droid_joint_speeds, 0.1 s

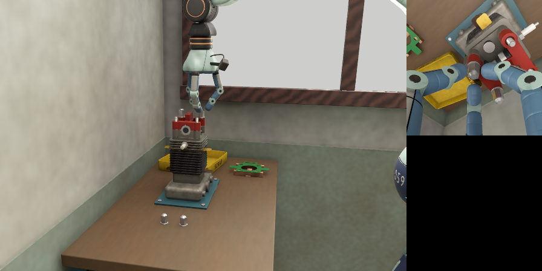R joints 19 39 78 2 58 -30, 551 -193 242, -1 -1 -100, 98 18 -1, 20, tips 0 -18 146, 16 9 146, -16 9 146. Torso joints 299. Base. Camera 520 792 411, 2 -97 -25, -100 -3 1

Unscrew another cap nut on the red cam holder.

[0.00, 0.01, -0.02, 0.00, 0.03, 2.12, 0.86, 0.000, 0.000, 0.000, 0.000, 0.000, 0.000, 0.000, 0.000, 0.000, 0.000, 0.000, 0.000, 0.00]
